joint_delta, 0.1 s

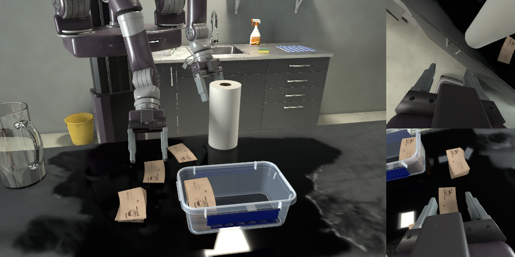R joints -13 59 29 73 55 -31 -23, 610 -154 44, 64 -29 -71, -39 -92 1, 71. L joints -7 28 37 115 14 -26 1, 425 169 99, 43 5 -90, 14 -99 1, 71. Torso joints 879. Camera 1259 -400 445, -78 46 -42, 50 86 0

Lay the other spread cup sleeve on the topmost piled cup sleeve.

R483541493465519465506500 L503500500501503500496500
